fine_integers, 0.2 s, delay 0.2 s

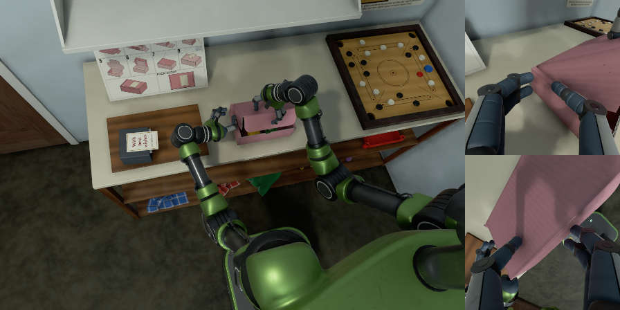R 601 12 926, 2 2 -100, -72 -69 -3, 69, tips 0 -41 149, 12 50 150, -12 42 150. L 660 136 849, 64 -66 -39, -71 -70 1, 27, tips 0 22 145, 12 -21 146, -12 -22 147. Base. Camera 110 354 1900, 34 -17 -93, -24 -97 9
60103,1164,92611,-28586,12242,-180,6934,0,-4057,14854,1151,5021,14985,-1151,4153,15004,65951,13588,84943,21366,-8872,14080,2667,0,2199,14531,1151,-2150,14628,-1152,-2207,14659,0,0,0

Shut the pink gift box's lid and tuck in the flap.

60041,575,91478,-27822,11904,-801,5500,0,-3586,14596,1152,3889,14754,-1152,3727,14732,65951,13449,84168,21541,-8951,14008,3119,0,2702,14724,1151,-2157,14612,-1151,-2272,14664,3,2,2
